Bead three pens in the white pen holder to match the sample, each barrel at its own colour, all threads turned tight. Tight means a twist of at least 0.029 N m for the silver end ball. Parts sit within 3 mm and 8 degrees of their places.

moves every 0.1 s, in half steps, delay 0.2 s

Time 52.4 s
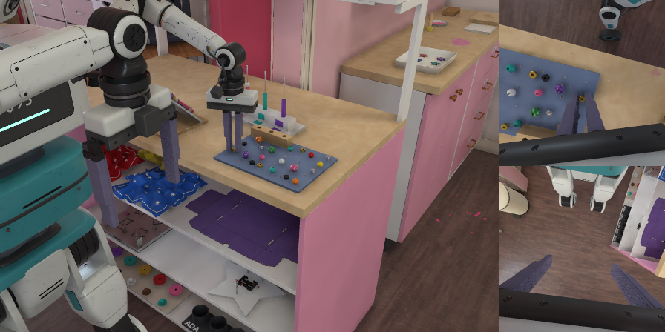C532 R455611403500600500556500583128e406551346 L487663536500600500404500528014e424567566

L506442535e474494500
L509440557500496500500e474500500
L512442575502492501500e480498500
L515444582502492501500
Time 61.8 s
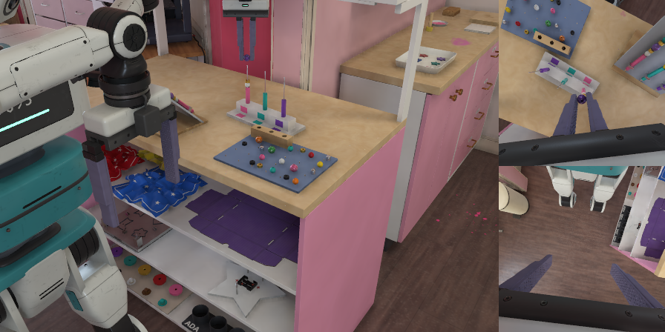C532 R455611403500600500556500583128e406551346 L498616594500600499401500511020e431562564

hold
hold
hold
L500518500
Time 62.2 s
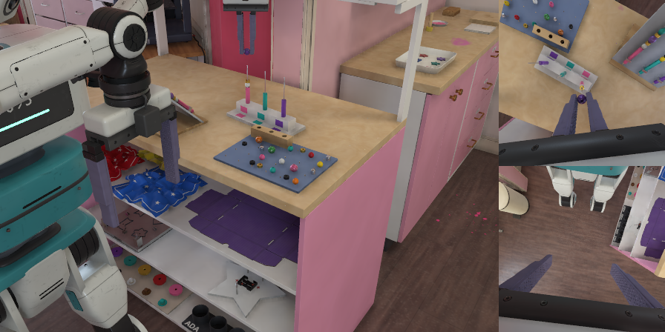C532 R455611403500600500556500583128e406551346 L498614598500600500401500511020e433562563

L500534500
L502540501
L500540500
L501548498
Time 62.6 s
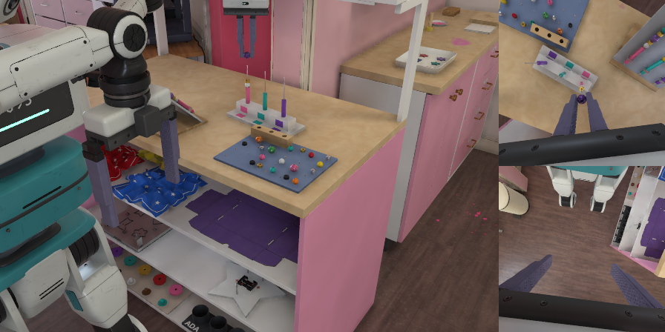C532 R455611403500600500556500583128e406551346 L498618598500600500401500511020e432563564

L500554500
L500554500e494522505
L500544500
L500524500
